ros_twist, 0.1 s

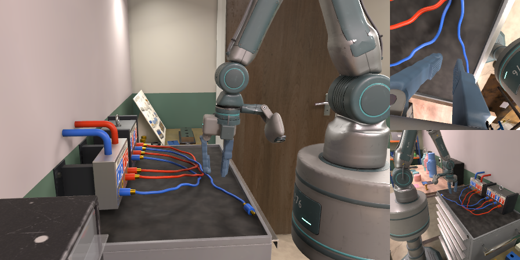R 392 -30 1036, 8 -2 -100, -99 13 -8, 28. Camera 567 707 1336, -14 -96 -24, -99 14 0

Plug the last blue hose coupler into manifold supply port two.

twist: {linear: {x: -0.119, y: 0.161, z: -0.046}, angular: {x: -0.03, y: 0.45, z: 0.68}}
gripper: {position: 0.028}
